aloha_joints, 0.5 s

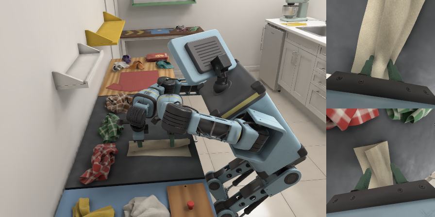R joints 137 -11 -97 58 93 -113 67, 547 22 867, 0 -44 -90, -2 -90 44, 55. L joints 150 12 -106 114 -71 75 -84, 391 7 830, 0 6 -100, 0 -100 -6, 38. Torso joints 263. Base. Camera 476 1108 1600, -4 -88 -46, -100 7 -4
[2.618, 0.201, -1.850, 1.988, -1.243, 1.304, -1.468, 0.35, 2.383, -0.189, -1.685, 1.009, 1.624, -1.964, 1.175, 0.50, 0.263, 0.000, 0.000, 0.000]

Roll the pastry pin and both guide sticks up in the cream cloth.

[2.574, 0.377, -1.827, 2.119, -1.340, 1.134, -1.481, 0.30, 2.443, -0.083, -1.710, 1.145, 1.757, -1.802, 1.199, 0.50, 0.264, 0.000, 0.000, 0.000]
